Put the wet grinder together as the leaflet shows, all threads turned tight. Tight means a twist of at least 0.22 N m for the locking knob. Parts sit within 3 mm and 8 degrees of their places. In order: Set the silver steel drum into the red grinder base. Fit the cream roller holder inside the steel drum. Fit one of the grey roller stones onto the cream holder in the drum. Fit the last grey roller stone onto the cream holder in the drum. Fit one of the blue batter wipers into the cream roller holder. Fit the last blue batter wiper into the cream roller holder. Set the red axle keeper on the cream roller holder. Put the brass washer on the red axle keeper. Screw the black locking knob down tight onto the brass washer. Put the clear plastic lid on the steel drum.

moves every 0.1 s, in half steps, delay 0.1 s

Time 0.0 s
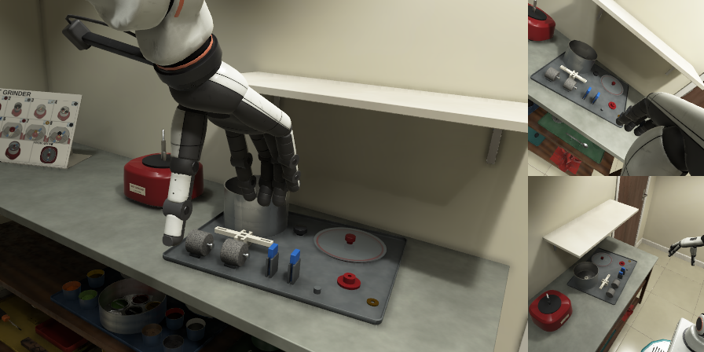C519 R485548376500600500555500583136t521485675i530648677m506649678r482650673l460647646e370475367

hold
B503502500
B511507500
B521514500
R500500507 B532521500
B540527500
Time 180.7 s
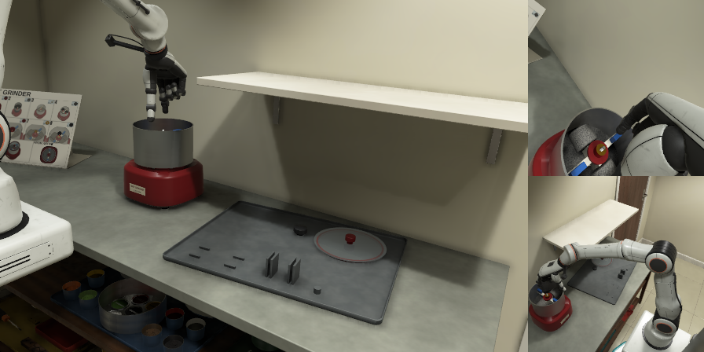C519 R421558580499600500513500599073t522501679i522628678m509562605r486557593l469555584e381460461

R488498389497496498500t500501498i500488500
R493506388497496498500t500508499i500488500
R504516391497496498500t500511500i500488500
R521532401t500511500i500495500
R538548411497498500500t500512500i500495500
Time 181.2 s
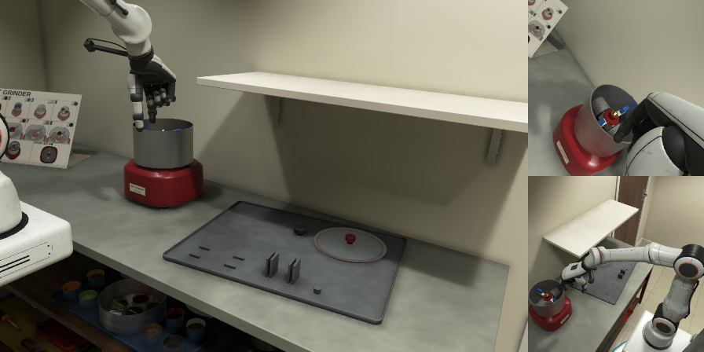C519 R420560551503600501510499600055t522509677i522608678m509562605r486557593l469555584e371454439

R554562430499500502500t500511500i500497500
R564572443502502501500t500511500
R572574456502502501500t500511500
R576572464502502501500t500502500i500495500m500500499l501500499
R580570472502502501500t499500500i499499500m500500501l501500500
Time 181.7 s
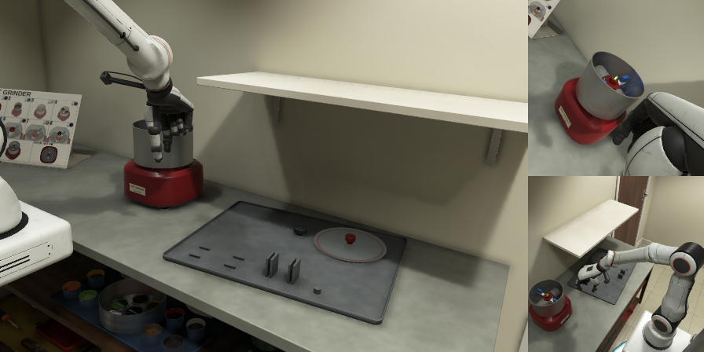C519 R436578536501600503510497599036t522526677i522605678m509562605r486557593l469555584e375455440

R584568480t499500500m500500501
R588564488500504500500t500504500
R589562494502504501500t500504500i500501500
R592558496503504500500
R594556497
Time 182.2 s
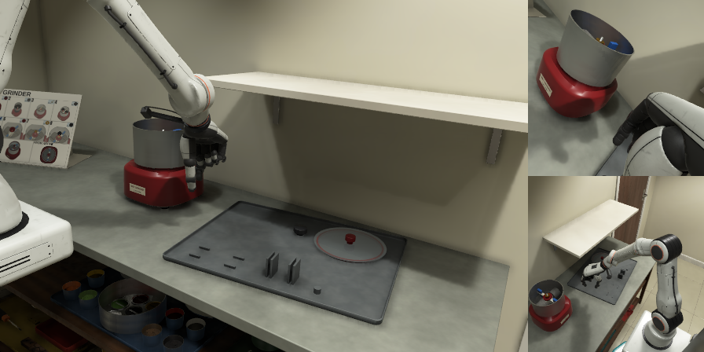C519 R460596532498600504513496599034t521528677i521604678m509562606r486557593l470555584e396461453

R597550497
R598544498501502498500
R601538498
R602532496500502497500
R604526495498502496500
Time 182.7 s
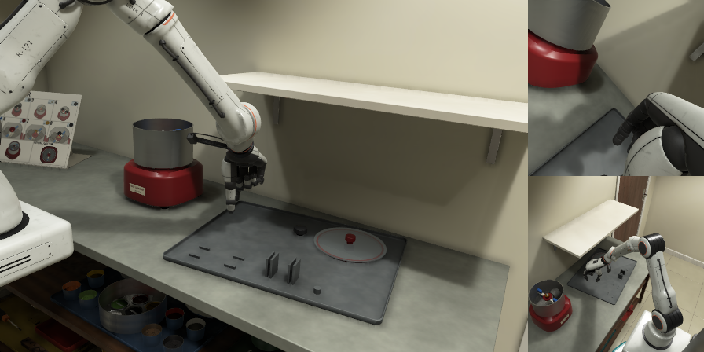C519 R487609531497600504514496599033t521528677i521604678m509562606r486557593l470555584e419475460

R606520494
R609516494498500496500
R609512494
R604508495498500496500
R598508493498500496500
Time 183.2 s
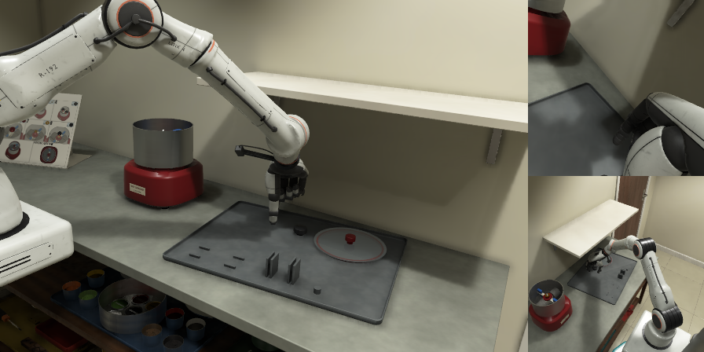C519 R516615529498600502514498599033t521529677i521604678m509562606r486557593l470555584e436492462

R577506497498500496500
R554502498498502496500
R524498501
hold
R497496500
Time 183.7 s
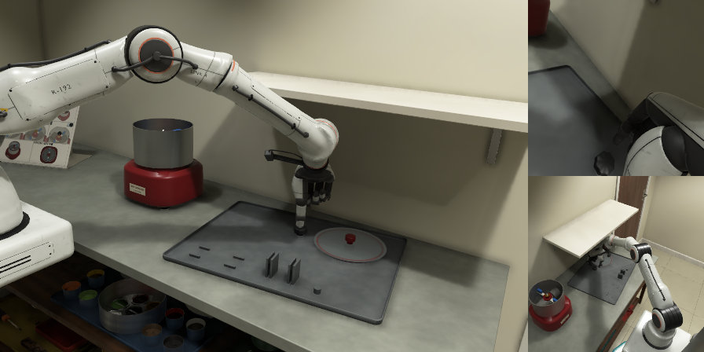C519 R531617528499600500514500599033t521529677i521604678m509562606r486557593l470555584e445507462

R497496500
hold
hold
R498496503
R496494505
hold
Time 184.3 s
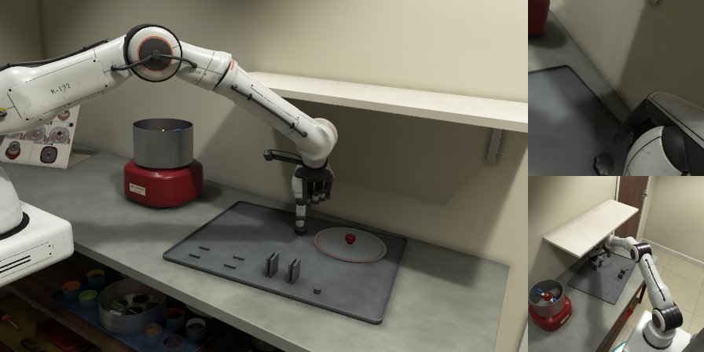C519 R531617528500600500515500599033t521529677i521604678m509562606r486557593l470555584e444507462

hold
R498498499
hold
R500506497
R504522495
R505534494
R501538496
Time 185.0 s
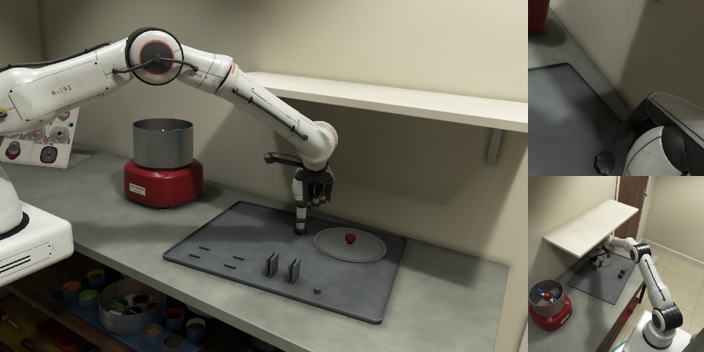C519 R532620528500600500514500599033t521529677i521604678m509562606r486557593l470555584e445508462

R498526499
hold
hold
hold
hold
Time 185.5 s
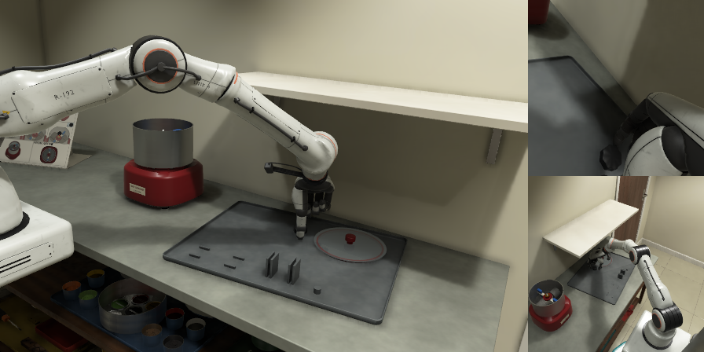C519 R532625528500600500514500599033t521529677i521604678m509562606r486557593l470555584e447512463

hold
R498498499
hold
hold
R497498498
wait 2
Rt500503500i500497500
Rt500509500i500491500
Rt500512500i500488500
Rt500502500i500498500m500500499
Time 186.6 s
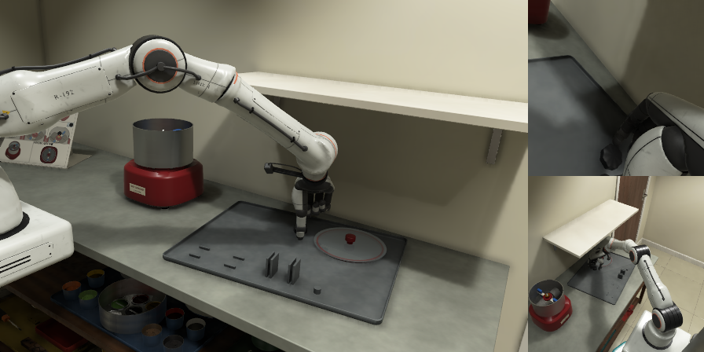C519 R532625527500600500514500599029t521532677i522601678m509562606r486557593l470555584e447512462

Rt500505499i500494499m500500497r500501498l500501498
Rt501509498i501491498m500499495r500500496l501500496
Ri501490498m500500495r500500496l501501496
Rm500500495r500500496l501501496
R497494500t500508498m500500495r500500496l501501496
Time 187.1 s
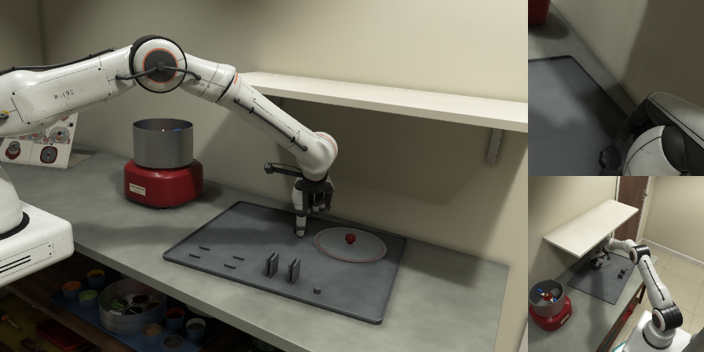C519 R532625527500600500514500599017t522539676i522593678m509562601r486557590l470556581e447512462

R494474501m500500496r499500496
R486452499m500500496r499501496l500501497
R454450498m500500496r500501496l500500497
R417464498m500500496r500501496l500501497
R396478500499500502500m500500496r500501497l500501497
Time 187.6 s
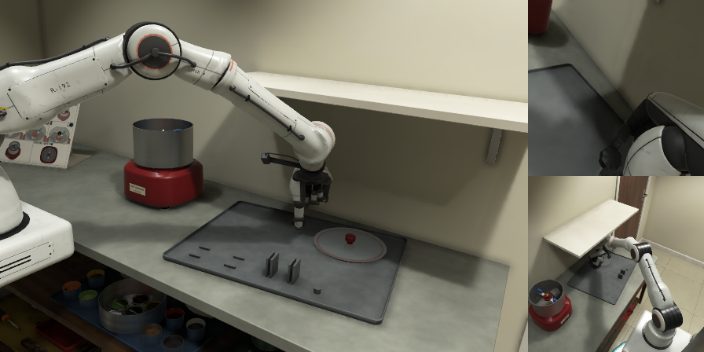C519 R528618527500600501515499599017t521539676i522593678m509562594r486557584l470557576e443503462

R391486499499502502500
R390492498m500501498r499502498l500501498
R388490499500502503500
R390484501i501492498m500502499r499502499
R392478502
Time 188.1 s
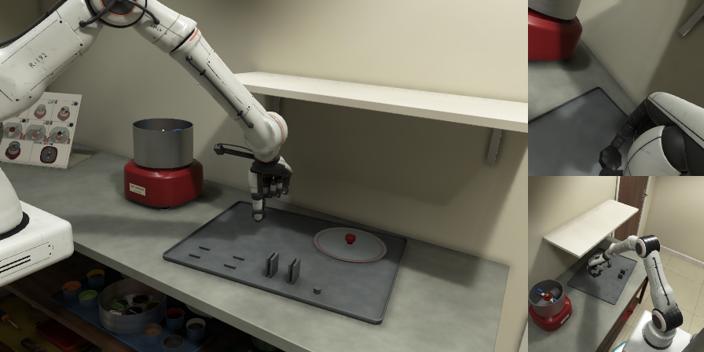C519 R499614527500600501517499599018t521539676i522593678m509563590r486559580l469559572e427482461

R393470503
R394462506499502504500
R397456508
R404450509499500502500
R407442511
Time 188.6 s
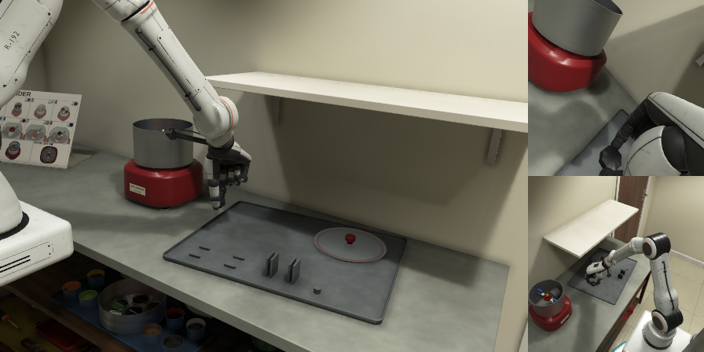C519 R474607528500600501518499598018t521539676i522593678m509564589r485560580l469559572e408467458

R409438512499500502500
R410436513499502502500
R414432516
R417430521500500500500
R423430527
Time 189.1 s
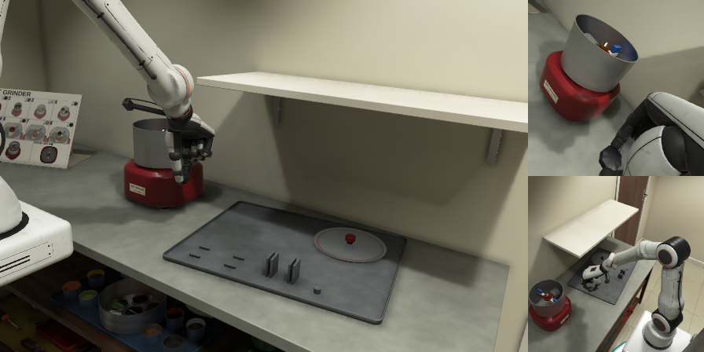C519 R446589532501600500519499598018t521539676i522593678m509564589r485560580l469559572e385457448

R425426534
R430424540
R435424547500500500500
R440426555
R447432568
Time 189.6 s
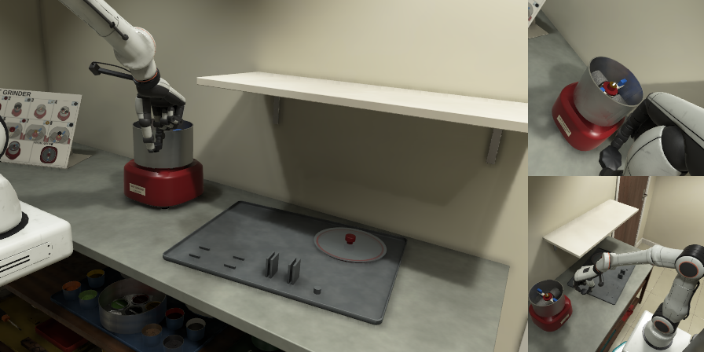C519 R427570542502600500519499598018t521539676i522593678m509564589r485560580l469559572e370454436

R458444581499498502500
R475464594499496502500
R489484602500496503500
R505504604
R517518605503496502500
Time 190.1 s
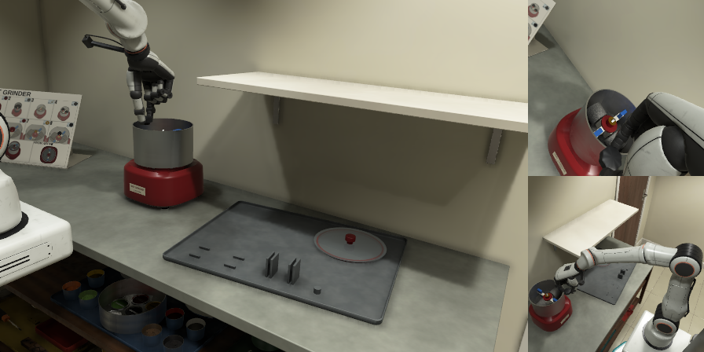C519 R417558564502600499517501598018t521539676i522593678m509564589r485560580l469559572e374455445

R523526599503496502500
R524526592503496502500
R520520574
R516512552
R509504524506500499500
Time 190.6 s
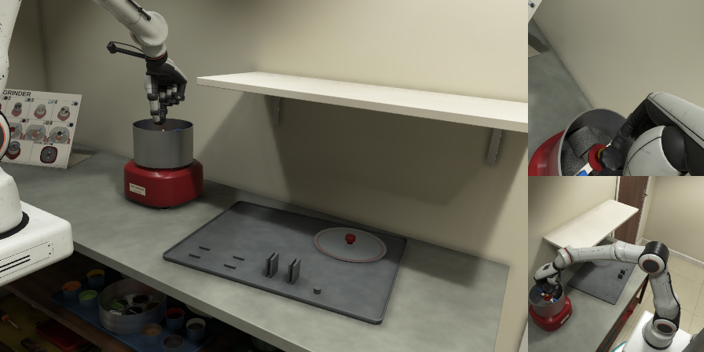C519 R422564590500600498514502599018t521539676i522593678m509564589r485560580l469559572e383463469

R504500505
hold
hold
hold
R501500498502500501500
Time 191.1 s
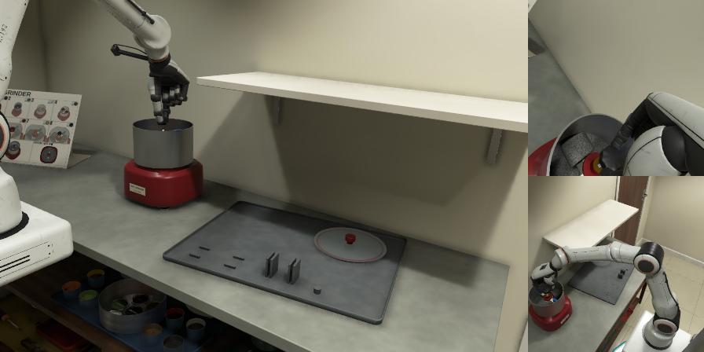C519 R423565594500600500514500599018t521539676i522593678m509564589r485560580l469559572e384464471

R501500498
R502504497
R502506497500500503500
R503508500499500504500
R503506500
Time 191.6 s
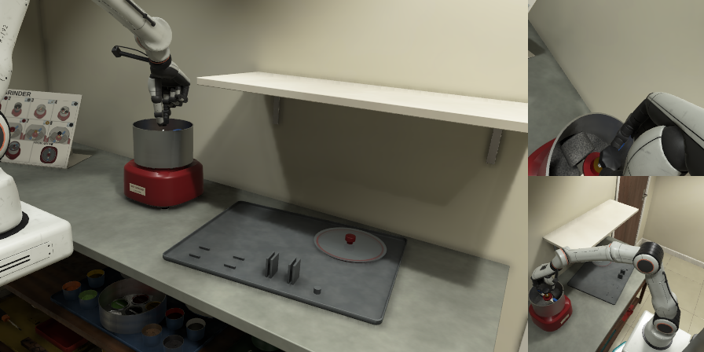C519 R423566594499600500514500599018t521539676i522593678m509564589r485560580l469559572e385464472

R501506498
R501506498
R501508498
R500508497
R500508497
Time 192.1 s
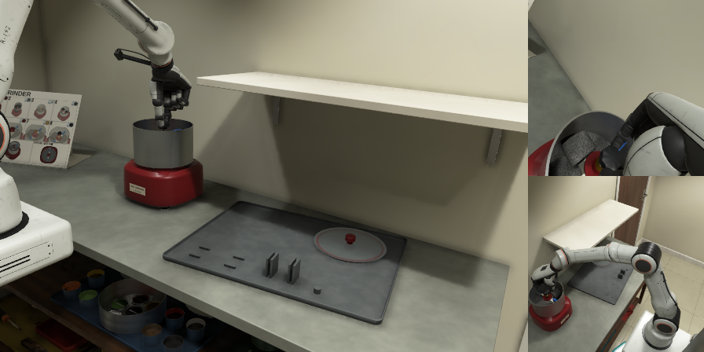C519 R423568594498600500514501599018t521539676i522593678m509564589r485560580l469559572e386465473

R500508497
R500508497
R500496497
R501490498
hold
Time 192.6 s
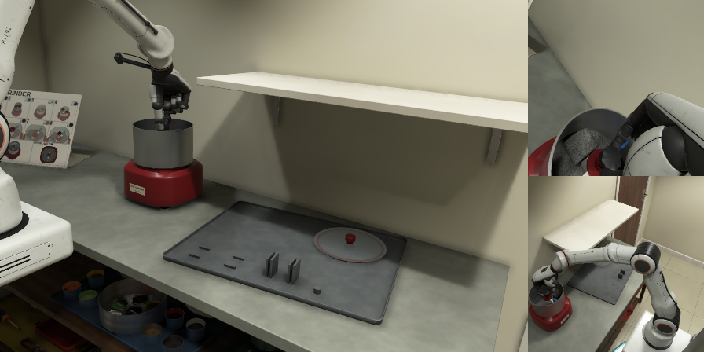C519 R423570594498600499514501599019t521538676i522593678m509564589r485560580l469559572e386466474

hold
hold
hold
Rt500505499i500497499
Rt500499500i500499500
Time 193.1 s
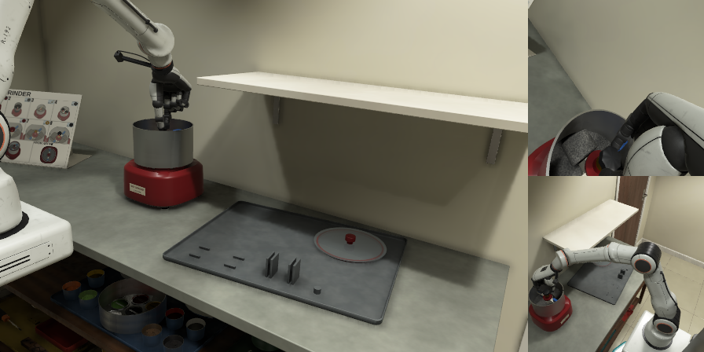C519 R423569594498600500514500599019t521538676i522593678m509564589r485560580l469559572e386465473

Ri500501500
Rt500498500i500501500
R498498496496500502500i500501500
R499494494489500502500
R499492494483500500500
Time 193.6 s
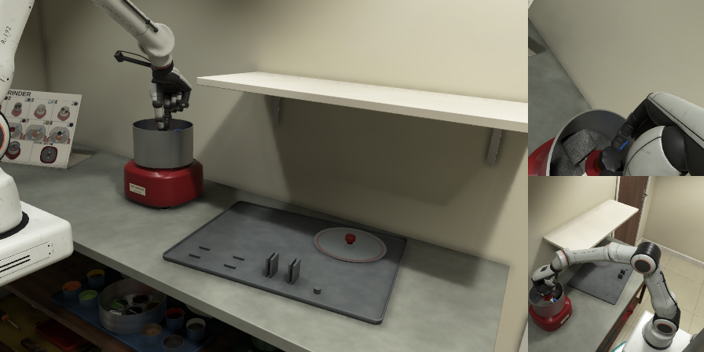C519 R423570594497600499514502599022t521536676i522594678m509564589r485560580l469559572e386466474

R499492492477500501500
R497494490479500502500
R499494492482500501500r501500500l499500500
R499496492487500500500i501495499
Ri501493499
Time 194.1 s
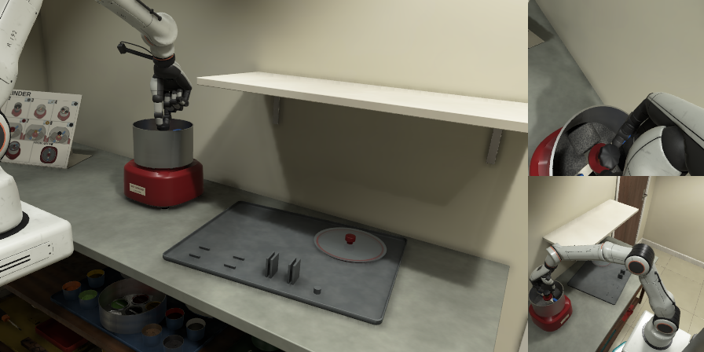C519 R423568592496598482514519597025t521536676i521600679m509564589r486560580l469559572e387469479

Ri502491498
Ri502490498
Ri502489498r499500500l501500500
Ri501488498
R500502490i501487498
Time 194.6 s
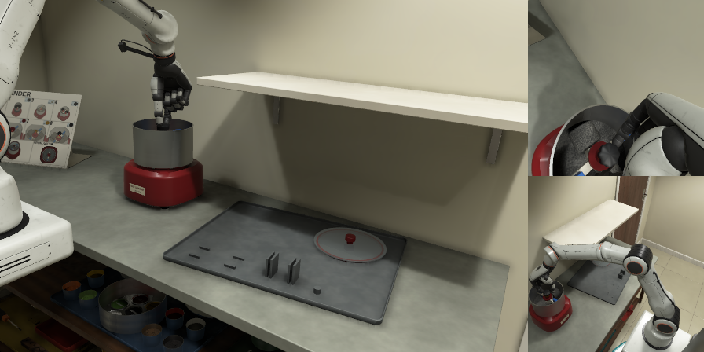C519 R423567592497598479514521597025t521536676i522600678m509564589r486560580l468559572e387469480

R516502482i501486497
R530502470i502485497
R527502460i503484497
R511500461
R494496468
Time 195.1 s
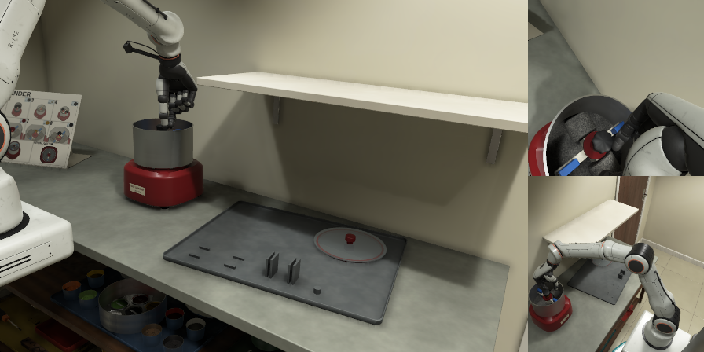C519 R428568587497598479515521597020t521536676i522589676m509564589r486560580l468559572e389468478

R483500473i499506501m500499502r500499502l501499502
R469500482i498511502m500501505l500499502
R459498492i498511502m500500507r501498508l501498507
R452498507i499510502m500499505r500500506l500499504
R456502519i499511502m499499504r500500505l501500503
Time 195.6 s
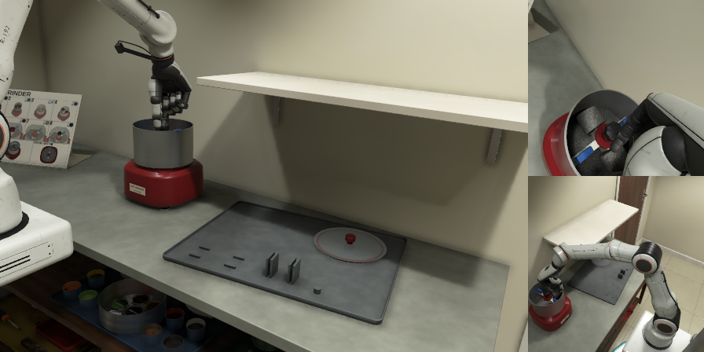C519 R423568582497598479514521597019t521536676i522589676m510564594r486559583l468557575e385465472

R469502529i499512503m499500503r499500503l501500502
R485502534i498514503m500500503
R505500534i498515503m500500503r500499502l500500502
R523500527i497513502m500500503r500499502l500500502
R538498516m500499502
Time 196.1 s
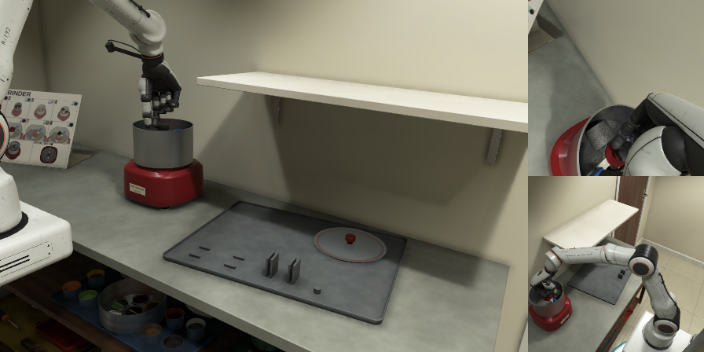C519 R416568589497598479514522597023t521536676i522597678m509563599r486558590l469557580e384467477

R549500501i498504500m500499502l501499501
R550500487i499498499l501499501
R542498477i499494499
R531498468i500491499
R516498465i501491499
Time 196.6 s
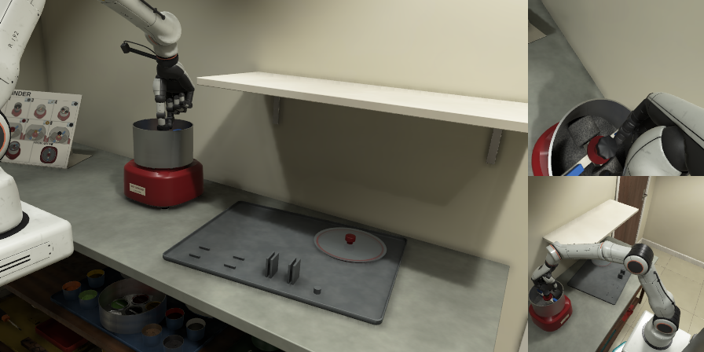C519 R425568590496598479514521597028t521536676i520607679m509562602r486557591l469556582e388469479

R498498466i501492499
R483498473i501494499
R467498483
R455500494
R448500509
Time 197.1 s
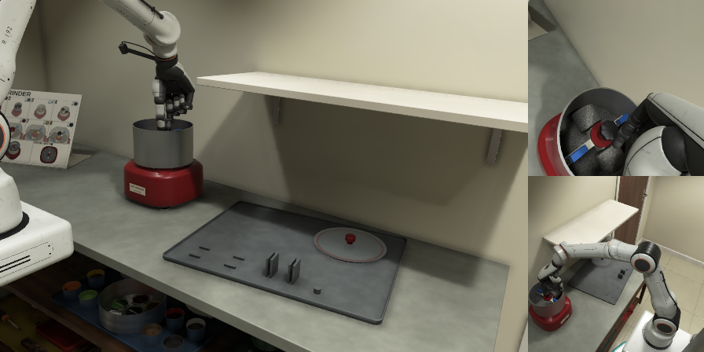C519 R426568582497598480515521597021t521536676i521595677m509562602r486557591l470556582e386465473

R453502520i500505502
R466502529i500509502
R483502533i499511503
R505500534i499512502
R523500527i498511502
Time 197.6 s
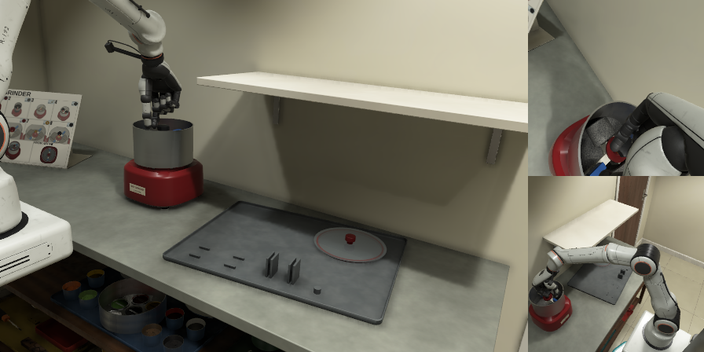C519 R415568587497598479514521597019t521536676i523592677m509562602r486557591l470556582e384466475

R538498516
R550498502i497507501
R552502486
R543502475i499495499
R529500467i500492499
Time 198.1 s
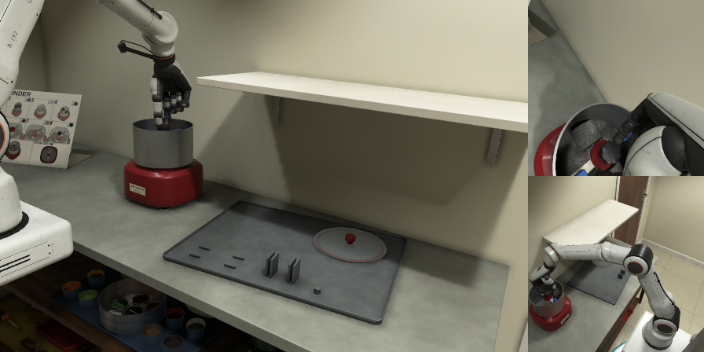C519 R424568591496598479514521597027t521536676i520607680m509562602r486557591l470556582e388469479

R516498465i500491498
R498498466i500492498
R483498473i501494499
R467498483i501498500m500500501
R455500494i501498500
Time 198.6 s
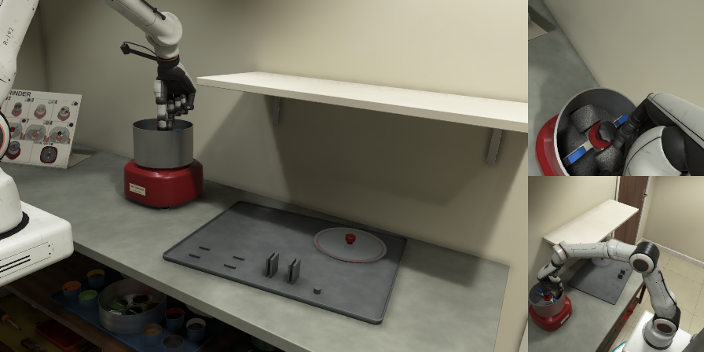C519 R427568583497598480514521597023t521536676i521598677m509562602r486557591l470556582e387466474

R448502509i501501501
R452504521i500506502
R466502529i499510503
R483502533i499512503
R505500534i498513502
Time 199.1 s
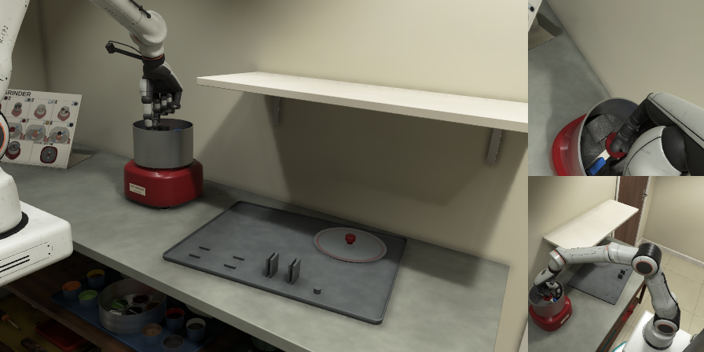C519 R416568585496598479514521597018t521536676i523589677m509562603r486557591l470556582e384465474

R523500527i498512501
R538498516i498509501
R546498505
R532502497i498500500
R512502494i499495499
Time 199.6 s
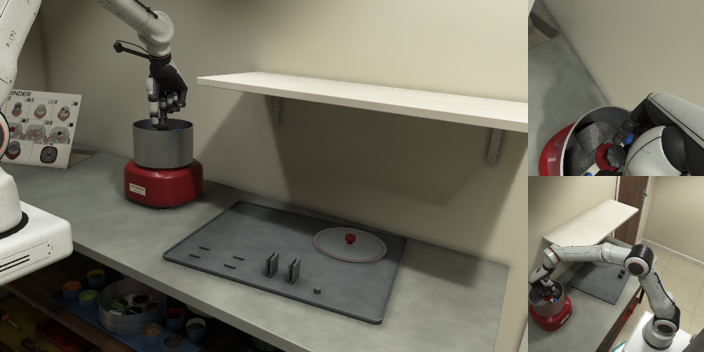C519 R421568592497598479513521597027t521536676i521606679m509562603r486557591l470556582e387469480

Ri499493499
Ri500491499
R505500494i500489498
R521500485i501488498
R533500475i501486498
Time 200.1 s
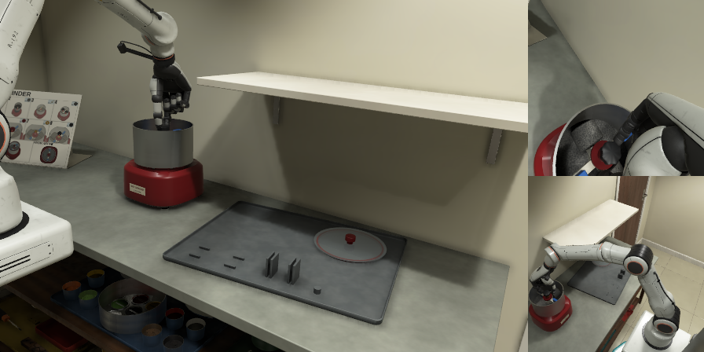C519 R423568591496598479514521597027t521536676i520606679m509562603r486557591l470556582e387469480

R531500465i502485498
R516498462i502485498
R495498466i502489498
R480500473
R467498483i500504501m500500501r500500501l500500501
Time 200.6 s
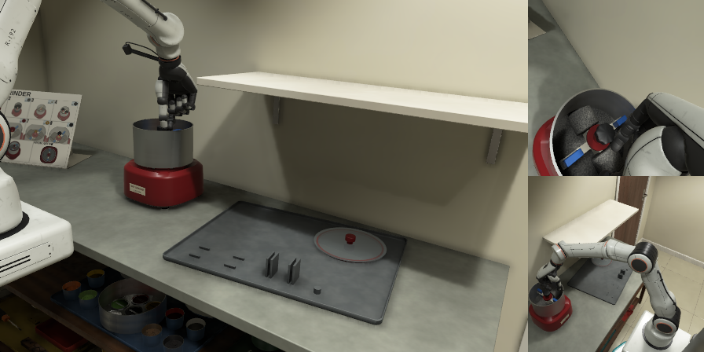C519 R428569584496598479514521597019t521536676i522590677m509562603r486557591l470556582e388467475

R460498493i499508501l501500502
R455500507i499510502r500500501
R457502518i499511502
R469502529i499513503m499500501
R484502535i498515503
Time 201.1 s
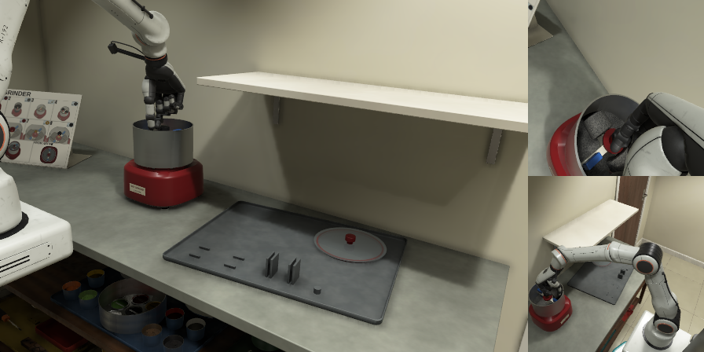C519 R418568583497598479514521597018t521536676i522588676m509562603r486557592l470556584e384465473

R505500534i498516503
R524500525i498513501
R539498514i498506500
R544498505
R531500498i498497500
